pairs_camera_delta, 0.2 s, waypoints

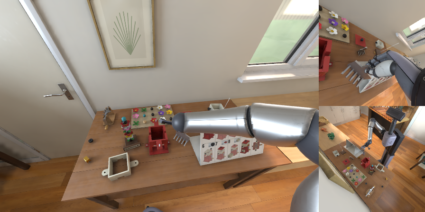R 127 130 566, 1 74 67, 59 -55 59, 1, tips 13 34 105, 20 47 105, 7 47 106, -8 36 47. Base. Head 22 42. Camera 695, 0 -74 -67

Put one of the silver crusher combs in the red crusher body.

position x=-50 y=-65 z=-18 rotation rx=-0.4 ry=-9.7 rz=-13.1 grip=-1 thumb thumb_x=+2 thumb_y=+19 thumb_z=-8 index index_x=-2 index_y=-8 index_z=-3 middle middle_x=-2 middle_y=-9 middle_z=-4 ring ring_x=+0 ring_y=-1 ring_z=+1
